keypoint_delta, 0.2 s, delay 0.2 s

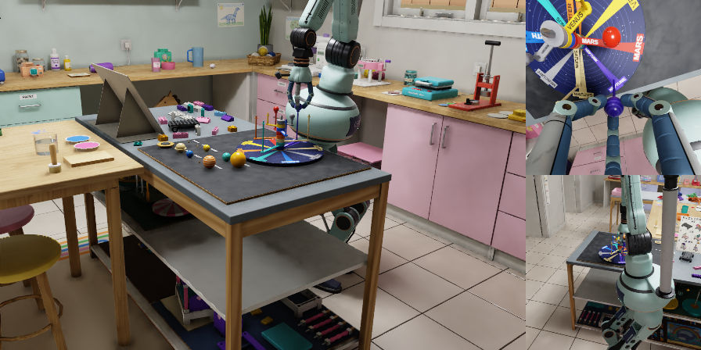R 147 399 1926, -2 100 -1, 22 1 97, 24, tips 0 -19 146, 18 10 146, -18 10 147. Base. Camera 1331, 1 34 94, 100 -2 0

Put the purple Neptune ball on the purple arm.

R500502500497499488503500512t500492500i506504500m494504500
